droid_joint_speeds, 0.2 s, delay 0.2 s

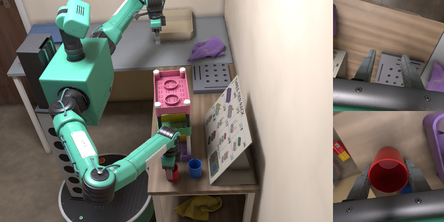R joints 95 57 -110 122 -96 75 -111, 475 -260 54, 0 0 -100, 6 100 0, 57. L joints 123 68 -84 131 125 -108 81, 351 291 359, 1 0 -100, -19 98 0, 42. Torso joints 566. Base. Camera 677 -1195 1269, -15 72 -67, 99 15 -7

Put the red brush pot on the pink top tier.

[0.32, 0.06, 0.23, 0.07, 0.41, 0.34, -0.05, 0.57, -0.01, 0.01, -0.01, 0.02, -0.02, 0.01, 0.00, 0.62, 0.009, 0.000, 0.000, 0.00]
